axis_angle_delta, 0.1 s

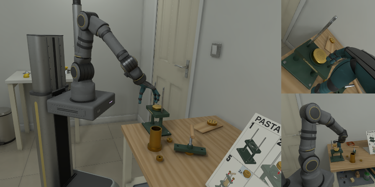R 441 -33 176, 0 0 -100, 82 57 0, 70, tips 13 -2 105, 20 80 106, 5 81 105. Base. Camera 649 -935 503, -25 92 -30, 96 28 5

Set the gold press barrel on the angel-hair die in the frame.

position: 1.2 -6.1 -0.9; rotation: 0.10 0.98 0.18 0.3; gripper: 7.0; thumb: 0.0 -0.1 0.0; index: 0.0 0.0 0.0; middle: 0.0 0.0 0.0
base: 0.0 0.0 0.0
